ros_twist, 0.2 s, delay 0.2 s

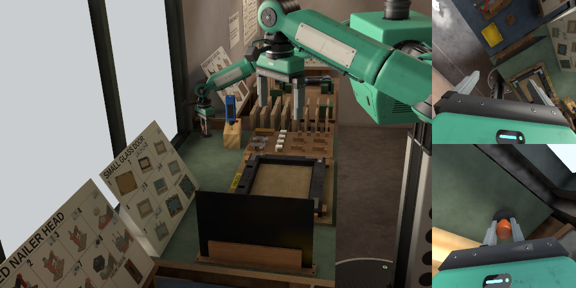R 679 -575 13, 0 1 -100, 51 -86 -1, 28. L 462 420 466, -1 0 -100, 56 -83 0, 110. Base. Camera 594 1405 821, 2 -91 -41, -100 0 -6

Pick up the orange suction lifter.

right_twist: {linear: {x: -0.003, y: 0.009, z: 0.128}, angular: {x: 0.08, y: 0.06, z: -0.04}}
right_gripper: {position: 0.000}
left_twist: {linear: {x: 0.002, y: -0.001, z: 0.000}, angular: {x: 0.00, y: 0.00, z: 0.00}}
left_gripper: {position: 0.110}
cmd_vel: {linear: {x: 0.000, y: 0.000}, angular: {z: 0.00}}
